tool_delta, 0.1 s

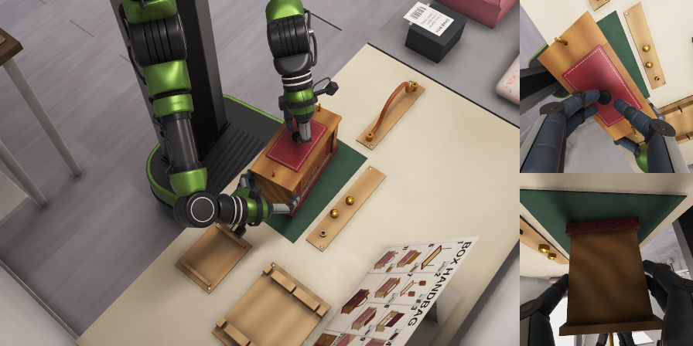R -15 1167 638, 43 59 69, -85 0 53, 95, tips 0 -56 146, 12 56 147, -12 56 147. L 41 1062 724, 0 100 0, 29 0 -96, 20, tips 0 19 146, 12 -18 147, -12 -18 146. Base. Camera 2039, -4 86 50, 100 4 0

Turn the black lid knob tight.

R500500500500500500485t500510501i500492501m500493501 L500499500500500451491t500495500i500504500m500503500 B500500500
